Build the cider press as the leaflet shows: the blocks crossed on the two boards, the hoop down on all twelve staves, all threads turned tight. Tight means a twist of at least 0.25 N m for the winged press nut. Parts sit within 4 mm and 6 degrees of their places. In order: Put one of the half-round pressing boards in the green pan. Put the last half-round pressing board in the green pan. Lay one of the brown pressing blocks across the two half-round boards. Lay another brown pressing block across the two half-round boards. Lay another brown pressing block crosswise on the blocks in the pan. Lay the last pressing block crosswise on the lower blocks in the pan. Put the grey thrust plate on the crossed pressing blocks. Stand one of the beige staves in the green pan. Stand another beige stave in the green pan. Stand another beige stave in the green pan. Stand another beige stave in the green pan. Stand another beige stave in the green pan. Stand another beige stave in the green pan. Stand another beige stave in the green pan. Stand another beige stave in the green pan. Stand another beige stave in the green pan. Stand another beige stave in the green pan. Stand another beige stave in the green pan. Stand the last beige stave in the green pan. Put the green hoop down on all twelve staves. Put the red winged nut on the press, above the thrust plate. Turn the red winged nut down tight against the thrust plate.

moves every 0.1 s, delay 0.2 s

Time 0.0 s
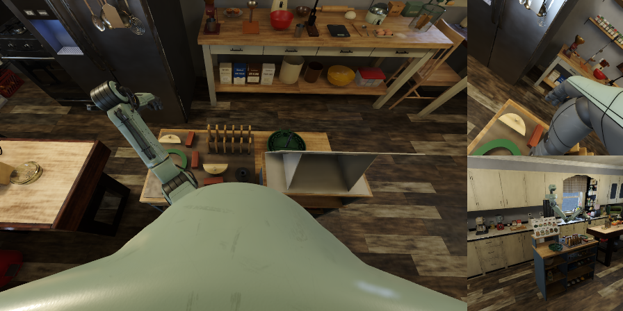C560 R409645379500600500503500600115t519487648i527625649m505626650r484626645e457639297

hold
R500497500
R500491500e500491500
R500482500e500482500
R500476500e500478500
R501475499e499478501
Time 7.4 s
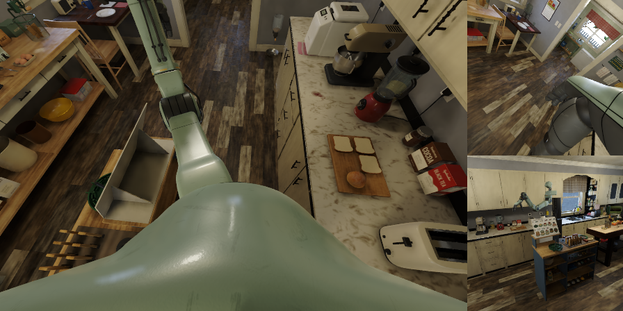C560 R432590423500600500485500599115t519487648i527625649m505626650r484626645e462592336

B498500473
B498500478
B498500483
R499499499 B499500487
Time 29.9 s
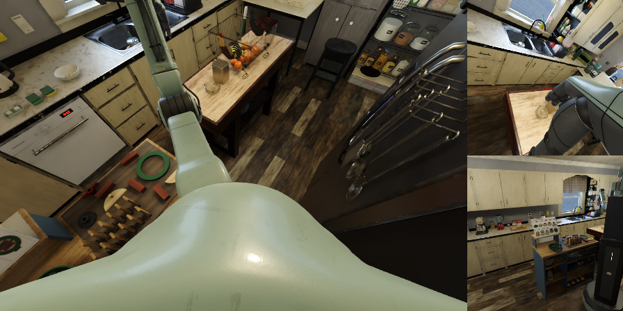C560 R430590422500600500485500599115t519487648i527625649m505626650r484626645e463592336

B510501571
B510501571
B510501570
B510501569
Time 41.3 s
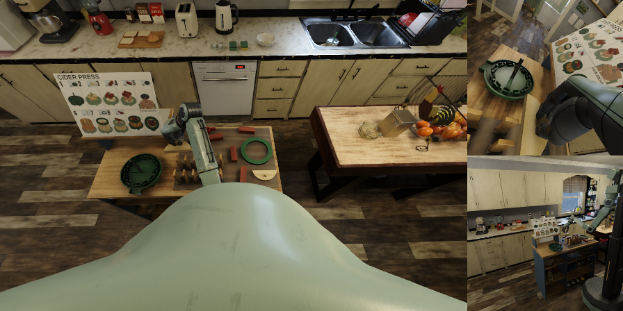C560 R428680371501600500405501531006t519543649i531568651m508567650r486552568e485653291

R447494491500501501500
R447493494500502501500
R447496496
R447498497501501501500
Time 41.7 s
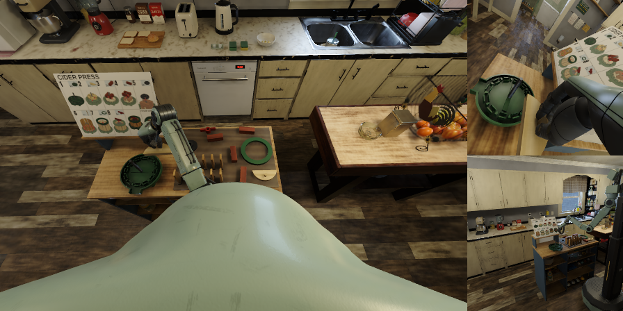C560 R405677366501600500406501533006t519543649i531568651m508567650r486552568e475650292

R449506499
R453515501501501501500
R469527502
R488537502
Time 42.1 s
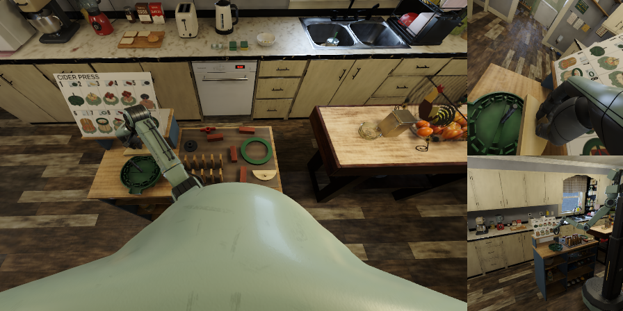C560 R382677365501600500406501535006t519543649i531568651m508567650r486552568e463644294

R499544501
R502544500
R503539500
R502532500
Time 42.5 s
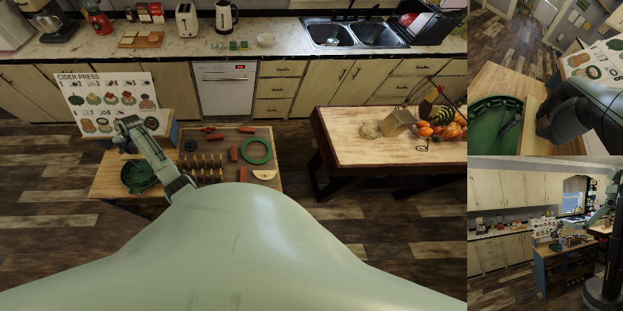C560 R373692365501600500406501535006t519543649i531568651m508567650r486552568e459641295

R501520501
hold
hold
hold
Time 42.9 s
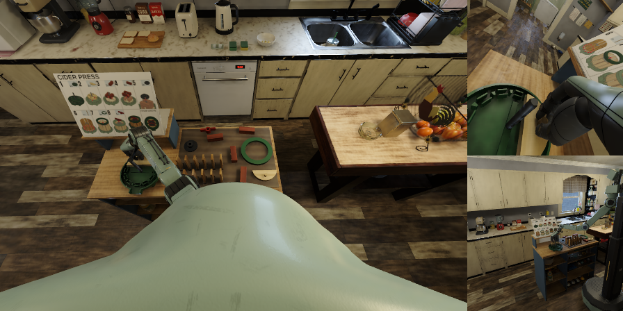C560 R373706365501600500406501535006t519543649i531568651m508567650r486552568e459642294

R501500496498503501500
R501500494495505501500
R501502496496503501500
R500503499
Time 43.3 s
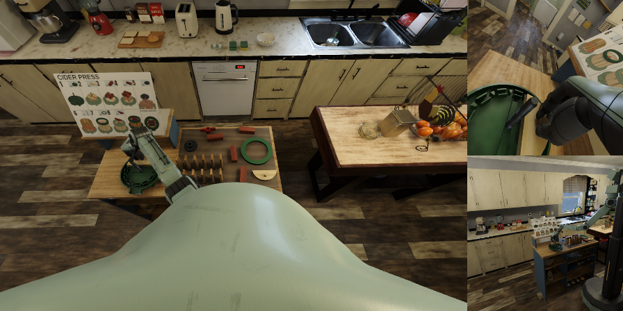C560 R373706365500600499407500537006t519543649i531568651m508567650r486552568e460643294

R500509500
R500514500
R500516500
R500515500
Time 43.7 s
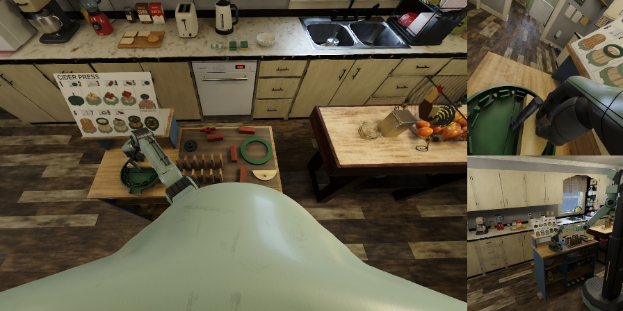C560 R373708363499600496408501540006t519543649i531568651m508567650r486552568e460643294

R501509500
hold
hold
hold
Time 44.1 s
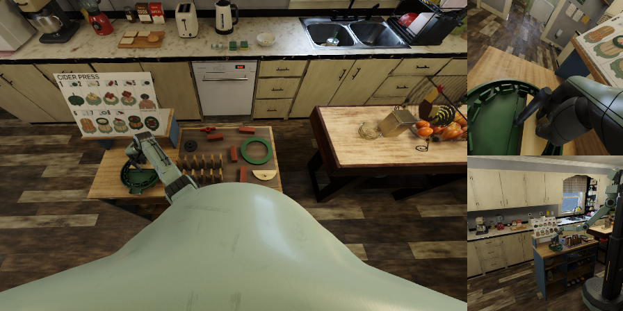C560 R373714363499600496408501539006t519543649i531568651m508567650r486552568e459642295

Rt502507498i499495498m500498499
R500500500t501502500i500498500m500499500
Rt500499500i500501500m500501500
hold
R500500499t500499500i500501500m500501500
R500497500i500501500m500502500
R502487500t500497500i500503500m500504500
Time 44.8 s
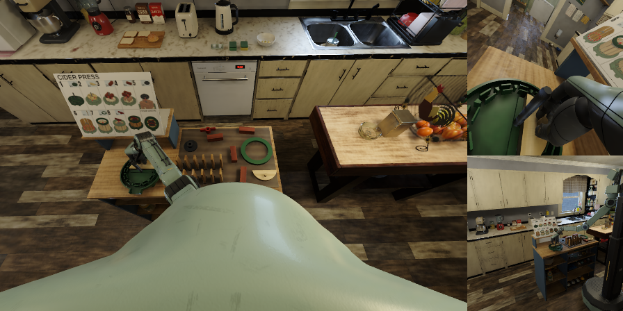C560 R373714363499600496408501539009t519541649i531570651m508568650r486552568e459642294

R506476499t500493499i499507499m500508500r500499503
R518474498501500500500t500491499i499509499m500510500r500497507
R531477496502500499500t500491499i499510499m500510500r500497508
R540479495t500495500i500506500r500498508
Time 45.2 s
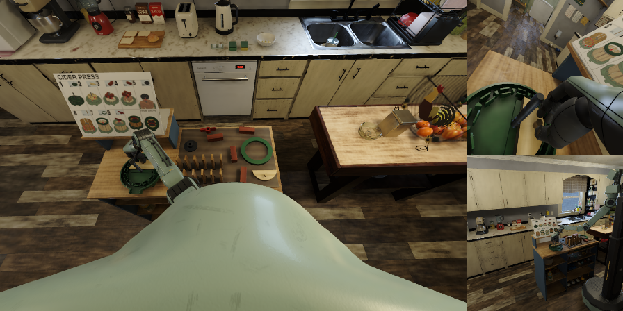C560 R375707363498600496408500539018t519537649i531574650m508574650r487551569e461644293

R545479495501499499500
R548480495502499498500r500500503
R549480494502499498500
R550483494502499498500r500500501
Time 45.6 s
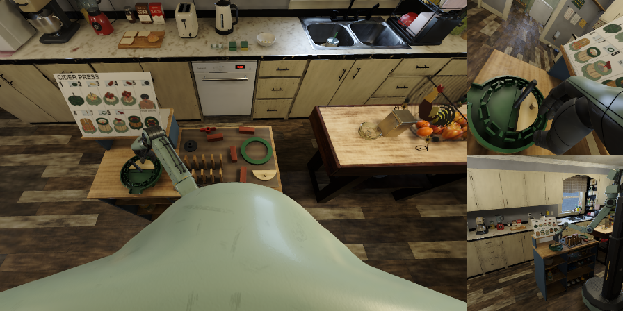C560 R393697361499600500408499539032t519530649i531582650m508582650r487548578e472652286

R550486494501499498500
R551491494501499498500
R552496495502499498500
R553499494502499498500
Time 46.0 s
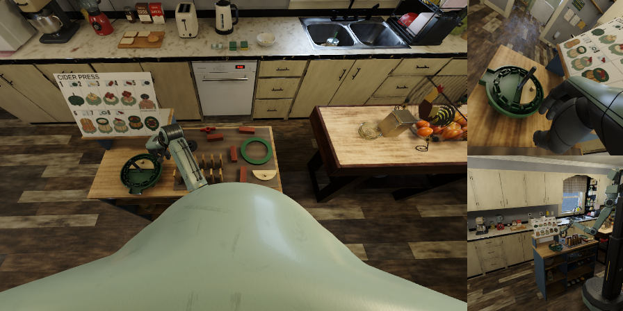C560 R415690359501600504407499538032t519530649i531582650m508582650r487548579e483658279

R553500494502499498500
R553500494502499498500
R553500494502499498500
R553501494502499498500
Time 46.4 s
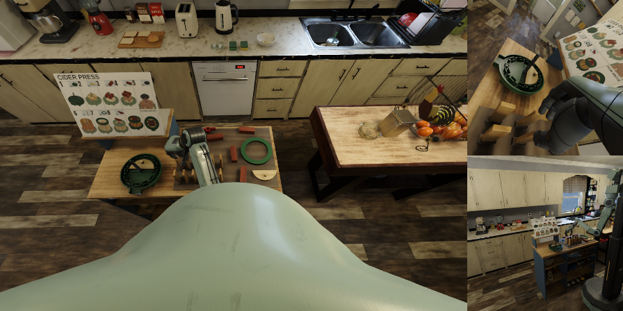C560 R438689356502600508407499537032t519530649i531582650m508582650r487548579e492661270

R553501494502500498500
R553500494502500498500
R553500494502499498500
R553501494502499498500
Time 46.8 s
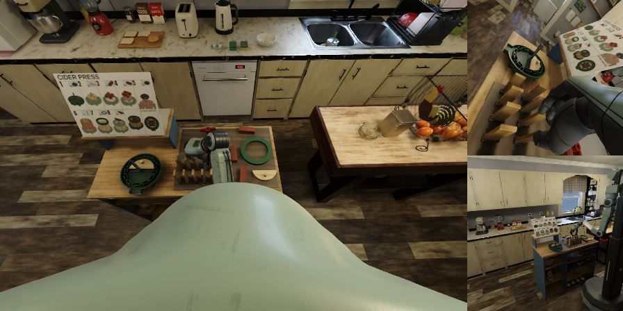C560 R461689354504599512407499536032t519530649i531582650m508582650r487548579e499663262

R553500495502499498500
R553501494502499498500
R553501494502499497500
R553505494502500497500
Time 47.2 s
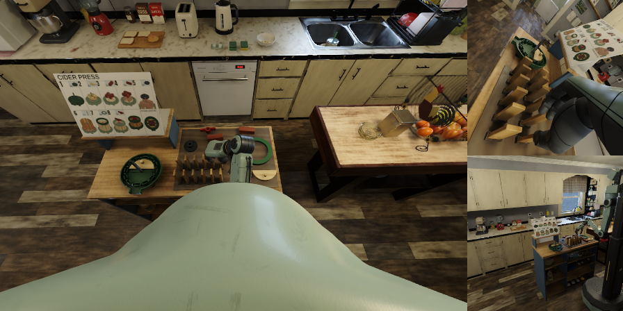C560 R484689351505599516406499534032t519530649i531582650m508582650r487548579e502664257

R552511495502500498500
R551516495502499498500
R550518495502499498500
R550518495502500498500
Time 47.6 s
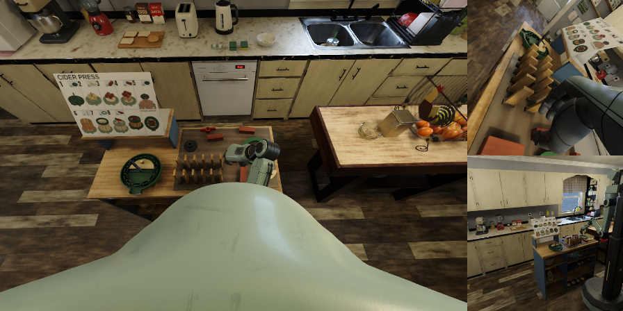C560 R507692349506598520406499534032t519530649i531582650m508582650r487548579e505664256

R550518495502500498500
R550519494502499498500
R550519494502499498500
R542518496
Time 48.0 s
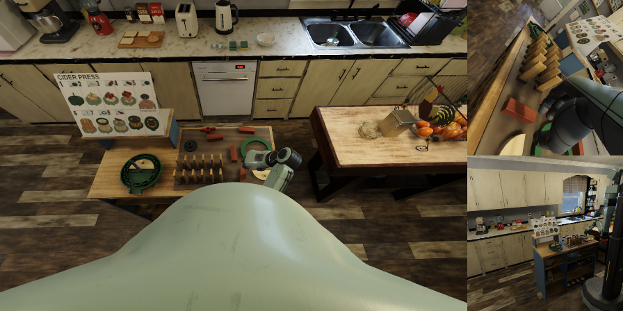C560 R529700346507597524405499532032t519530649i531582650m508582650r487548579e509664257

R530518497501500498500
R517513498
R506506499
hold
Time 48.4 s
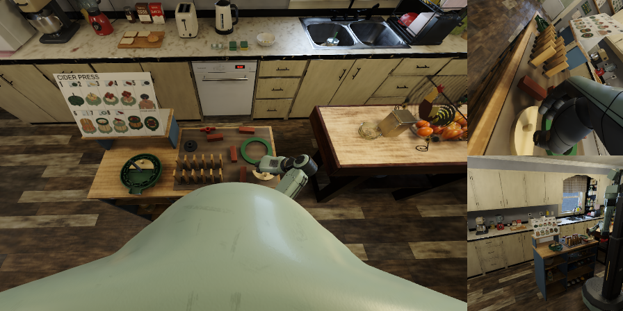C560 R544708344508596526405500532032t519530649i531582650m508582650r487548579e514663260

hold
R499510500t500502500i500498500m500498500
R499521500t500505500i500495500m500495500
R499523500i500495500m500495500
